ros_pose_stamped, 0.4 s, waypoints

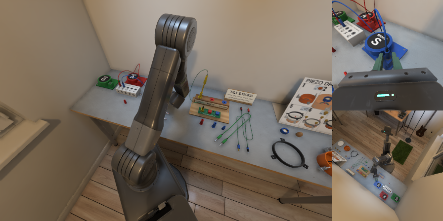R 471 -331 65, 87 -4 -50, -5 -100 0, 24. Base. Head -30 52. Camera -103 -40 690, 54 -30 -79, -50 -87 0
pose: {position: {x: 0.4713, y: -0.3309, z: 0.0653}, orientation: {x: 0.865, y: -0.022, z: 0.501, w: 0.011}}
gripper: {position: 0.0243}
base: {forward: 0.0000, left: 0.0000, turn_left: 0.000}
head: {pan: -0.518, tilt: 0.906}

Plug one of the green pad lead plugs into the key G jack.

pose: {position: {x: 0.4147, y: -0.3292, z: 0.1325}, orientation: {x: 0.882, y: -0.020, z: 0.470, w: 0.014}}
gripper: {position: 0.0321}
base: {forward: 0.0000, left: -0.0001, turn_left: 0.000}
